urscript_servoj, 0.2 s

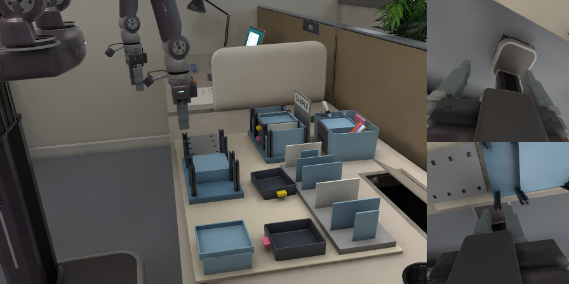R joints -8 42 36 91 0 10 11, 414 -138 145, 1 0 -100, -5 -100 0, 28. L joints 19 28 43 115 -1 -5 -9, 290 269 176, -1 0 -100, 17 -99 0, 94. Torso joints 840. Base. Camera 313 -1225 534, 16 91 -39, 98 -19 -5
servoj([-0.1438, 0.7385, 0.6316, 1.5837, -0.0057, 0.1768, 0.1951]) # right
rq_move(179) # right
servoj([0.3369, 0.4827, 0.7571, 2.0014, -0.0106, -0.0953, -0.1544]) # left
rq_move(0) # left
set_torso([0.840])
set_base([0.000, 0.000, 0.0000])

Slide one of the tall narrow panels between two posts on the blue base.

servoj([-0.1435, 0.7258, 0.6270, 1.5913, -0.0053, 0.1900, 0.1947]) # right
